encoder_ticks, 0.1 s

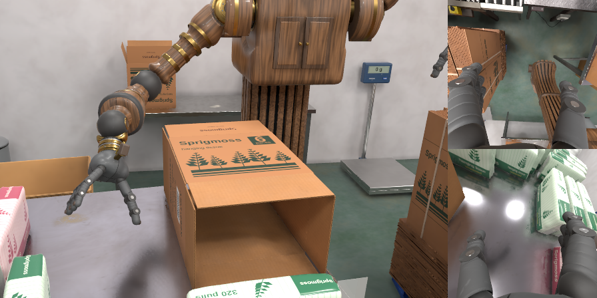R joints 10 48 76 56 -37 46, 663 -604 167, 80 -6 -59, 27 -85 45, 126, tips 0 -76 145, 23 74 147, 0 74 147, -23 74 147. L joints -10 141 121 133 -57 112, 435 370 421, 0 0 -100, 0 -100 0, 126, tips 0 76 145, 23 -74 147, 0 -74 147, -23 -74 147. Torso joints 839. Camera 1574 -511 669, -92 17 -37, 17 99 3
2166,2597,2908,2682,1622,2569,126,0,-76,145,23,74,147,0,74,147,-23,74,147,1934,3652,3419,3557,1396,3326,126,0,76,145,23,-74,147,0,-74,147,-23,-74,147,839

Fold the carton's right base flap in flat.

2313,2548,2809,2634,1478,2563,126,0,-75,145,23,74,147,0,74,147,-23,74,147,1933,3653,3419,3558,1395,3325,126,0,76,145,23,-74,147,0,-74,147,-23,-74,147,839
